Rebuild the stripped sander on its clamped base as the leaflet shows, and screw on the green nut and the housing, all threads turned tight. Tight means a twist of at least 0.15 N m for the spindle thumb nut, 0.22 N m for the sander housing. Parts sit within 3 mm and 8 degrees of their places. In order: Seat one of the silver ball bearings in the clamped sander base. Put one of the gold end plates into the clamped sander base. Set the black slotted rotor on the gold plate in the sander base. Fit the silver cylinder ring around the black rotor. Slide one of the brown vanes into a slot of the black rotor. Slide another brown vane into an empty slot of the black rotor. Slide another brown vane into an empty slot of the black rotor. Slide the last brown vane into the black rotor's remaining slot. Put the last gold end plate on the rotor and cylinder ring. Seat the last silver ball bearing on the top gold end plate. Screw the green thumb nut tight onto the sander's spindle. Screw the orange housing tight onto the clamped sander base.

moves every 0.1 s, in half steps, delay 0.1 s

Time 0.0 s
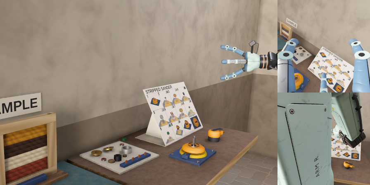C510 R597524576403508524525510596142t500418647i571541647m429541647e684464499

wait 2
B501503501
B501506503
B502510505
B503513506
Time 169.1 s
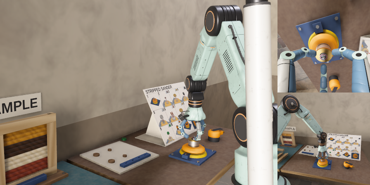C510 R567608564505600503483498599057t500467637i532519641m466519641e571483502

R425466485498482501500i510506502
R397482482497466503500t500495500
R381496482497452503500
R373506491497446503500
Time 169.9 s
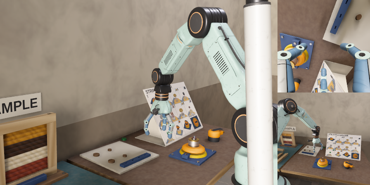C510 R525603562501600501432500574100t500442647i550529647m450529646e556487501

R404540572498444507500
R412542576499448508500
R420540572499458506500
R433534566501474504500
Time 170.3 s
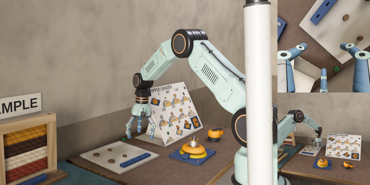C510 R504612577498600498408499539100t500442647i550529647m450529646e544506513

R448530559501486504500
R462522548
R474518535
R485510520
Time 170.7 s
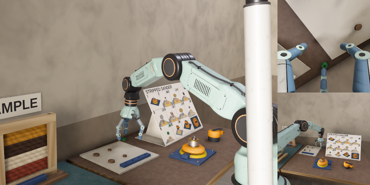C510 R491618589496600497404497526100t500442647i550529647m450529646e538527522

hold
hold
hold
hold
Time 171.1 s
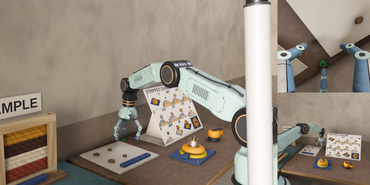C510 R489619592496600497404496527100t500442647i550529647m450529646e537532523

hold
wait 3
R501508502
R500514503
R500518503
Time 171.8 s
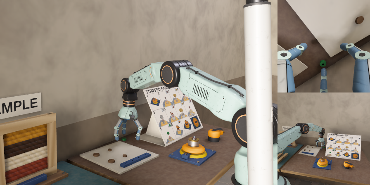C510 R489620592495600498404496527100t500442647i550529647m450529646e538532523

R501518502
R500516500
R500512500
R500510500
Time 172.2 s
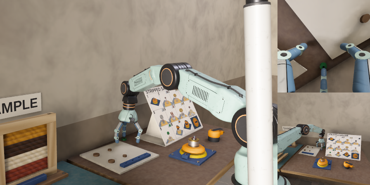C510 R489623592495600498404496527100t500442647i550529647m450529646e537534524

R500508500
hold
Rm500500501
hold
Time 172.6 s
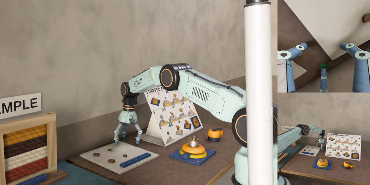C510 R489624592495600498404496527100t500442647i550529647m450529646e537535524

hold
hold
R502506499
R503504497
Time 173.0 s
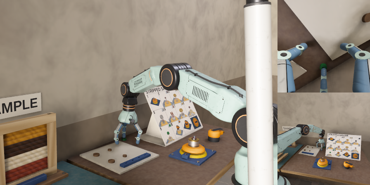C510 R489624592495600498404496527099t500442647i550529647m450529646e537535524

R505504493
R509504490
R516502484
R523502478m502497501
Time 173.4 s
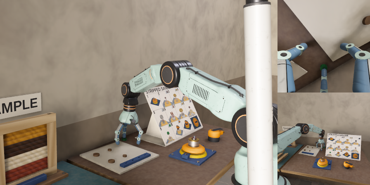C510 R491624591495600499404496527102t500442647i550529647m448532646e538532523

R528504471m503496501
R531502469
R533502467m504495501
R533504467m505495500
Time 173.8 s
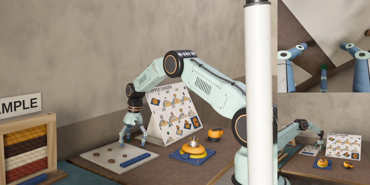C510 R497624585495600499404495527101t500442647i550529647m448531647e540522521

R533504467
R533502467m505495500
R531502469
R531502469
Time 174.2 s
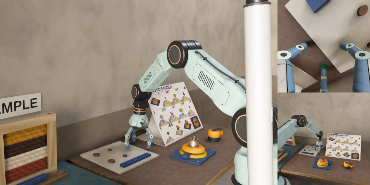C510 R503624578495600499404496527100t500442647i550529647m449529646e543513517

R530502470
R523502478
R514502488m502498500
R508502494
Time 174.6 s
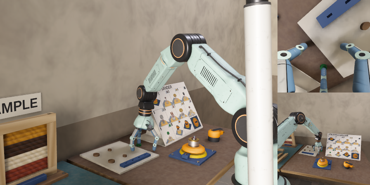C510 R509624572495600498404496527099t500442647i550529647m451528647e545507515

R505502496
Rm501499501
hold
hold
R500498500t500512500i490494500m511494500
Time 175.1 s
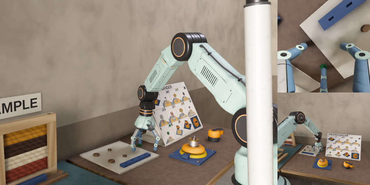C510 R510624572495600498404496527099t500442647i550529647m451528647e546506514

R500492500m510494500
R500484500t500510500i490494500m509495500
R498476501t500507498i490494493m495503499
R496474514500494500500t500510492i490494490m493504500
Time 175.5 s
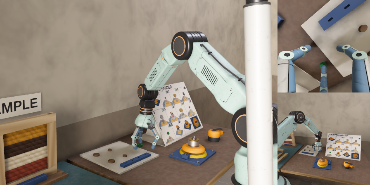C510 R510622572495600498404496527076t500453647i540523647m460523647e546505514

R493478526500484500500t500511489i489494487
R492488530502460499500t500512488i490494491m497502500
R490496532503438497500t500510493i492495495
R488500533503424497500i497498498
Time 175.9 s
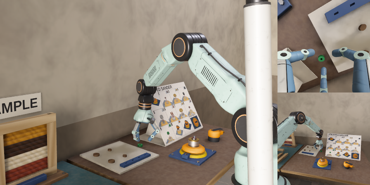C510 R508618577496600497400497505062t500468635i526515633m453527647e546506515

R490500535505422496500i497498500
R493504529505432496500i498499500
R494508521503442497500t500501500
R494516515502454499500t500501501m501499500
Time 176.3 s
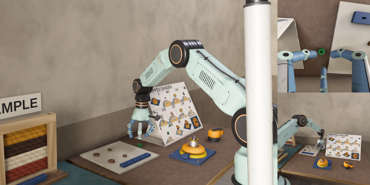C510 R507618584500600499412499453056t500472633i523513633m453527647e544512518

R496520508502470499500t500498503i492496496m513493499
R498514504502484499500t500492504i500501500m504498500
Rt500502499i501501501m510494495
Rt500504497i504502502m510494489
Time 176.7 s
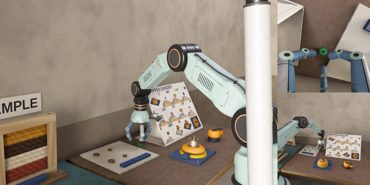C510 R506621586501600500423501436051t500468636i519512631m460523646e543516520

Rm511493488
Rt500497498m511494490
Rt500497500m508495495
Rt500496501m503498498
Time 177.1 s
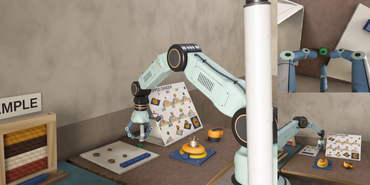C510 R506621585501600500423501436040t500472632i522513633m473516634e543516520

Rt500497502i498499499m503499499
Rt500507497i488493493m512493493
Rt500503499i501500500m502499500
Rt500504499i503502501
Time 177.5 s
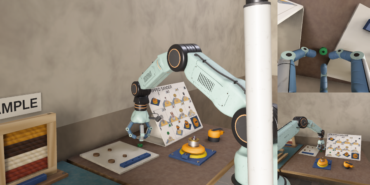C510 R506621585501600500423501436030t500472632i517510630m481511630e543516520

R500502500500498500500
R503512500501490502500
R506524501501484502500
R504530502501488502500
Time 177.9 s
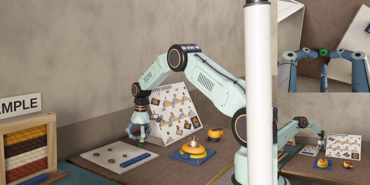C510 R506623585500600500426501433035t500474633i522513632m478513632e543516520

R501532502
R500524500
R499516498
R500510500
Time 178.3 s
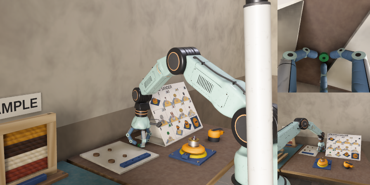C510 R507629586500600500429500430035t500474633i522513632m478513632e543519521

hold
hold
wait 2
Rt500505500i496498500m504498500
hold
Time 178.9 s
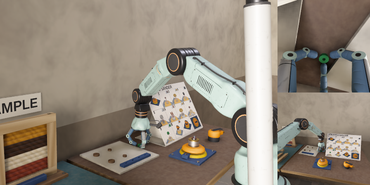C510 R507630586500600501429500430035t500474633i522513632m478513632e543520521

Ri496498500m504498500
Rt500503500i496497500m504497500
Rt500503500i496497500m504497500
Rt500503500m504497500
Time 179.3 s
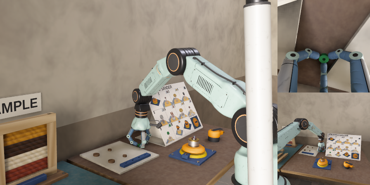C510 R507630586500600501429500430024t500479633i518510632m483510633e543520521

Rt500501500i500501500m501500500
Rt500501499i497499498m503499498
Rt500503497i494497496m506497496
Rt500505496i491495494m508495494
R500496500i492495495
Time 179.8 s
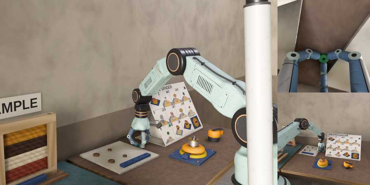C510 R507630586500600501429500430021t500481632i516509632m484509632e543520521

R500476500t500504498i493496496
R502452499
R506426495m507497496
R517408489
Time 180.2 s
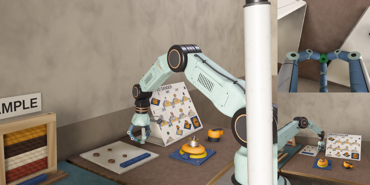C510 R507623585500600501428500430020t500481632i516509631m485508632e543517520

R542406473
R571420457
R594448445
R609478443
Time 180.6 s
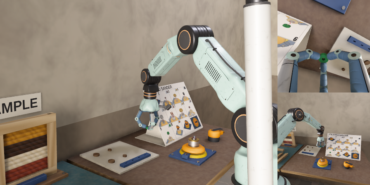C510 R518604579500600501428501430020t500481632i516509631m485508632e550500512

R618494448
R622500456
R620500465
R613500476
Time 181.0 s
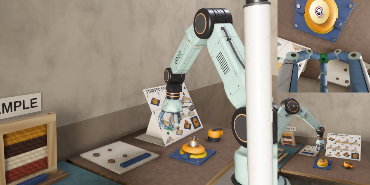C510 R544603567499600501428500430020t500481632i516509631m485508632e562486503

R599500485
R582502489
R559510493
R536516496
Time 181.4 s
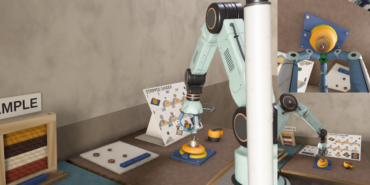C510 R564603564499600501428500430020t500481632i516509631m485508632e571481500

R516512500
hold
R500500500
hold
hold
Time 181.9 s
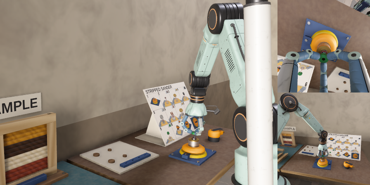C510 R567605564500600501429500430020t500481632i516509631m485508632e573481501

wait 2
R500502500
R500506500
R499510498
R499510498502500499500
R500510500
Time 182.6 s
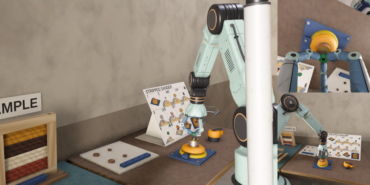C510 R567606563500600500428500430020t500481632i516509631m485508632e573482502

R500510500
R500508500
hold
hold
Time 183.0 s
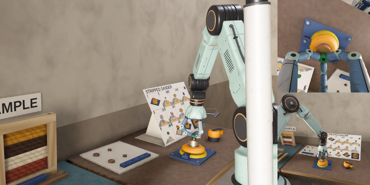C510 R567608564501600501428501430020t500481632i516509631m485509632e572483502

R500500500500516500500t500505497i493495496m508495496
R500500500500538500500i492495495m508495495
R500500500500568500500
R500502500500594500500m508495495
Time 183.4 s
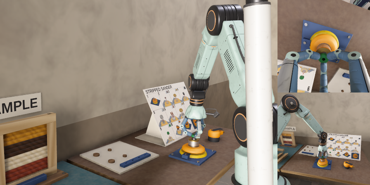C510 R567608564501600501420501440020t500481632i516508631m485509632e572483502

R500502500500606500500
R500500500500608500500
R500500500500608500500
R502502499500608500500
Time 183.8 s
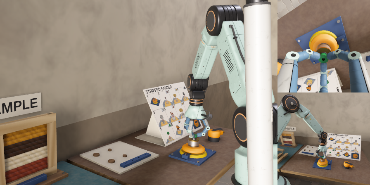C510 R567608564502600500401502511020t500481632i516508631m485509632e572483503

R502502499500608500500
R500500500500608500500
R502500499502608499500
R502502499502608499500
